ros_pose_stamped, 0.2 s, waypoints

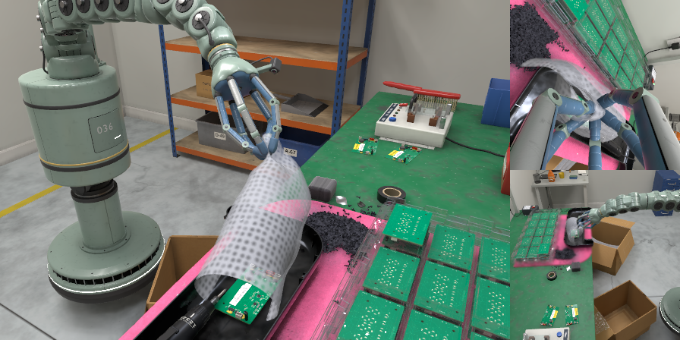R 852 -245 947, 67 -43 -60, -34 -90 27, 0, tips 0 -6 191, 12 -4 192, 5 6 192, -1 2 192, -11 -3 192. Camera 1155 -804 1241, -44 77 -46, 87 50 0
pose: {position: {x: 0.8515, y: -0.2449, z: 0.9466}, orientation: {x: 0.889, y: -0.101, z: 0.400, w: 0.198}}
gripper: {position: 0.0000}
thumb: {thumb_x: 0.0000, thumb_y: -0.0064, thumb_z: 0.1914}
index: {index_x: 0.0117, index_y: -0.0038, index_z: 0.1922}
middle: {middle_x: 0.0046, middle_y: 0.0064, middle_z: 0.1919}
ring: {ring_x: -0.0013, ring_y: 0.0017, ring_z: 0.1916}
little: {little_x: -0.0105, little_y: -0.0034, little_z: 0.1917}

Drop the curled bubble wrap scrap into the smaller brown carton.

pose: {position: {x: 0.8386, y: -0.2377, z: 0.9944}, orientation: {x: 0.897, y: -0.101, z: 0.386, w: 0.192}}
gripper: {position: 0.0708}
thumb: {thumb_x: 0.0000, thumb_y: 0.0316, thumb_z: 0.1689}
index: {index_x: -0.0401, index_y: 0.0128, index_z: 0.1579}
middle: {middle_x: -0.0267, middle_y: -0.0366, middle_z: 0.1565}
ring: {ring_x: 0.0276, ring_y: -0.0387, ring_z: 0.1564}
little: {little_x: 0.0397, little_y: 0.0130, little_z: 0.1583}
